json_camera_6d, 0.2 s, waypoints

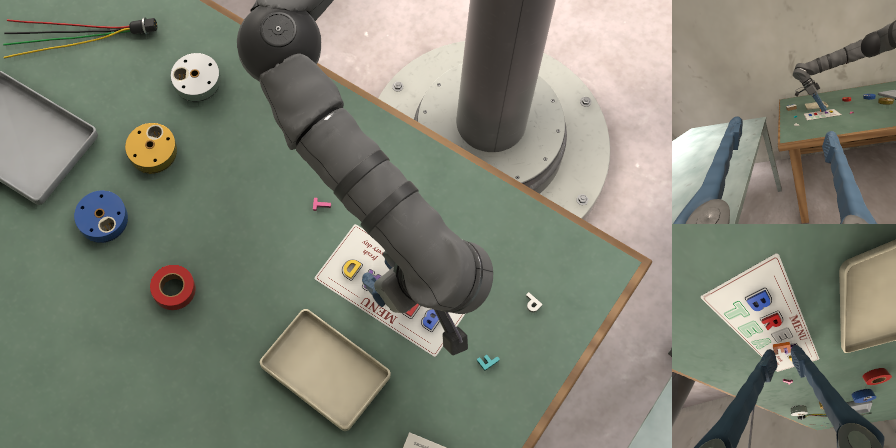R 66 69 1504, -25 5 97, -77 60 -23, 23. L 533 -256 1441, -59 77 -24, -74 -39 55, 124. Camera 2265, -4 -40 -91
{"right": {"position": [0.066, 0.069, 1.504], "rotation": [0.587, 0.802, 0.109, -0.771, 0.595, -0.226], "gripper": 0.023}, "left": {"position": [0.533, -0.256, 1.441], "rotation": [-0.333, -0.500, -0.799, -0.735, -0.393, 0.552], "gripper": 0.124}}

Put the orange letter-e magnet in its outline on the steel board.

{"right": {"position": [0.065, 0.078, 1.509], "rotation": [0.713, 0.683, 0.156, -0.629, 0.722, -0.289], "gripper": 0.013}, "left": {"position": [0.533, -0.256, 1.441], "rotation": [-0.333, -0.500, -0.799, -0.735, -0.393, 0.552], "gripper": 0.124}}
